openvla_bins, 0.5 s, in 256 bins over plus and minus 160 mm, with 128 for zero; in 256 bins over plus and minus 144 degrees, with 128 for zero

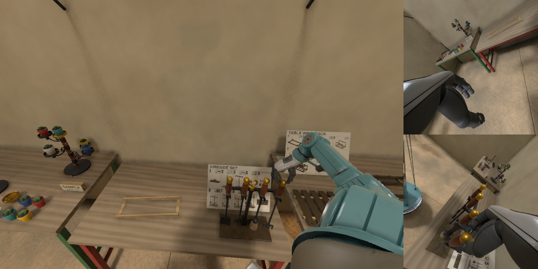R 366 210 744, 19 86 48, -95 2 33, 19, tips 14 28 124, 21 63 125, 4 61 125. L -371 772 136, 0 84 54, 65 41 -64, 49, tips 15 -15 124, 21 -79 126, 4 -79 125. Base. Head -41 33. Camera 1657, 0 -84 -54

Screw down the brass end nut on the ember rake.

128 127 130 128 174 157 11 128 128 128 128 128 128 128 128 128 128 128 128 128 128 128 131 128 128 128 128 128 128 128 128 128 128 128 128 128 128
